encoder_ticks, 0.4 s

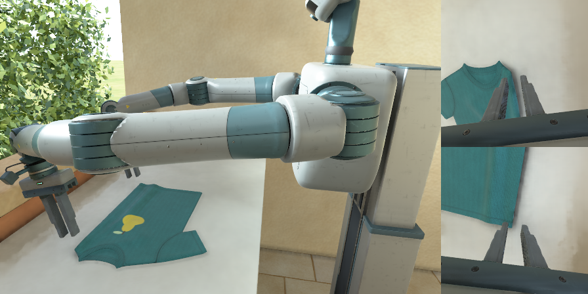R joints 86 20 -100 53 -79 92 -58, 714 -201 859, -27 -1 -96, 96 0 -27, 26. L joints 86 18 -100 52 102 -91 -57, 714 190 859, -27 1 -96, 96 -1 -27, 26. Torso joints 699. Base. Camera 215 797 1339, 15 -94 -32, -99 -17 3
3022,2271,915,2647,1155,3093,1392,26,3026,2258,905,2645,3210,1007,1397,26,699,0,0,2048

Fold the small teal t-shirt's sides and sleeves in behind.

3033,2298,918,2706,1144,3068,1424,26,3039,2284,905,2707,3199,1035,1432,26,700,0,0,2048
